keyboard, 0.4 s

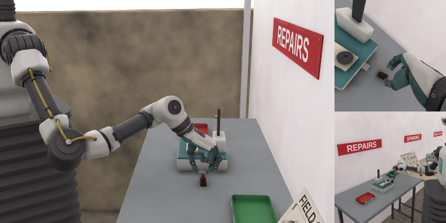R 103 531 1065, 0 100 0, 100 0 -4, 34, tips 15 22 124, 24 72 125, 7 71 125, -10 40 66, -22 39 60. Base. Camera 591, -1 31 95, 100 2 0

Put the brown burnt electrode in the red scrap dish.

> f13 x9 thumb 0 4 0 index 0 -4 0 middle -1 -5 0
